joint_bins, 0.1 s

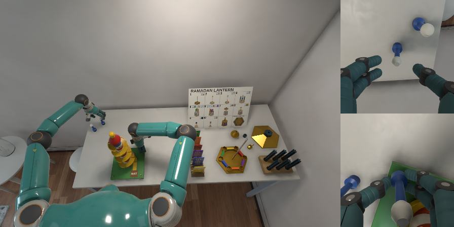R joints 103 47 -91 101 89 -72 -125, 466 -82 52, -1 -1 -100, -93 -36 2, 17, tips 0 -16 145, 12 19 146, -12 17 147. L joints 103 45 -87 50 -82 70 108, 691 218 103, 17 -3 -98, 17 99 0, 49, tips 0 33 145, 12 -32 146, -12 -32 147. Torso joints 434. Base. Camera -15 -258 1112, 57 -2 -82, -5 -100 -1

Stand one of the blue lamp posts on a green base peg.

127 127 128 128 127 129 128 5 128 128 128 128 128 128 128 128 128 128 128 128 128 128 128 128 99 128 128 128 128 128 128 128 128 128 128 128 128 128
